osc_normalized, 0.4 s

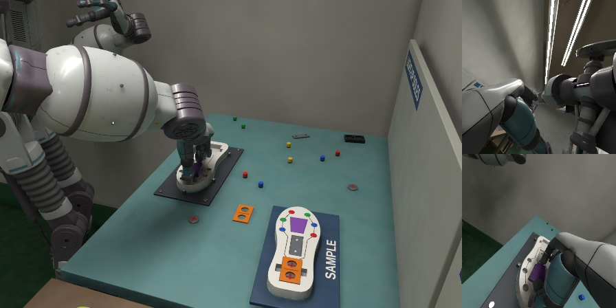R 458 -364 35, 2 10 -100, 45 89 9, 24, tips 24 28 134, 25 88 135, 8 56 79. L 163 39 345, -87 -49 0, -40 72 -57, 119, tips 21 13 152, 30 -130 154, 6 -130 154. Base. Camera 395 -1182 525, 16 86 -48, 99 -17 1

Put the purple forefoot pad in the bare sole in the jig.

[-0.017, -0.004, -0.010, 0.000, 0.000, 0.000, 0.86, 0.000, 0.000, 0.000, 0.000, 0.000, 0.000, 0.000, 0.000, 0.000, 0.000, 0.000, 0.000, 0.000, 0.000, 0.000, -1.00, 0.000, 0.000, 0.000, 0.000, 0.000, 0.000, 0.000, 0.000, 0.000, 0.000, 0.000, 0.000]
